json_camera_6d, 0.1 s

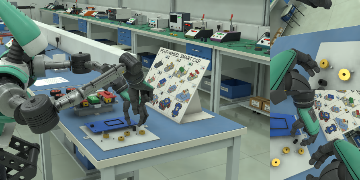R 8 72 1396, 1 96 27, 34 -26 91, 19, tips 15 30 124, 24 64 125, 7 64 125, -10 40 66, -21 40 59. L -2 131 1554, 1 96 27, -94 -8 33, 31, tips 15 -24 125, 23 -70 126, 6 -70 125, -10 -40 66, -22 -39 60. Base. Camera 583, -1 -96 -27
{"right": {"position": [0.008, 0.072, 1.396], "rotation": [-0.941, -0.084, 0.327, 0.337, -0.257, 0.906], "gripper": 0.019, "thumb": [0.015, 0.030, 0.124], "index": [0.024, 0.064, 0.125], "middle": [0.007, 0.064, 0.125], "ring": [-0.010, 0.040, 0.066], "little": [-0.021, 0.040, 0.059]}, "left": {"position": [-0.002, 0.131, 1.554], "rotation": [-0.344, 0.260, -0.902, -0.939, -0.085, 0.333], "gripper": 0.031, "thumb": [0.015, -0.024, 0.125], "index": [0.023, -0.070, 0.126], "middle": [0.006, -0.070, 0.125], "ring": [-0.010, -0.040, 0.066], "little": [-0.022, -0.039, 0.060]}, "base": [0.000, 0.000, 0.000]}

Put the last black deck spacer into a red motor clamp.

{"right": {"position": [0.008, 0.072, 1.396], "rotation": [-0.941, -0.084, 0.327, 0.337, -0.257, 0.906], "gripper": 0.019, "thumb": [0.015, 0.030, 0.124], "index": [0.024, 0.064, 0.125], "middle": [0.007, 0.064, 0.125], "ring": [-0.010, 0.040, 0.065], "little": [-0.021, 0.040, 0.060]}, "left": {"position": [-0.002, 0.144, 1.559], "rotation": [-0.343, 0.260, -0.902, -0.939, -0.085, 0.333], "gripper": 0.022, "thumb": [0.015, -0.029, 0.125], "index": [0.023, -0.065, 0.125], "middle": [0.006, -0.065, 0.125], "ring": [-0.010, -0.040, 0.066], "little": [-0.021, -0.039, 0.060]}, "base": [0.000, 0.000, 0.000]}
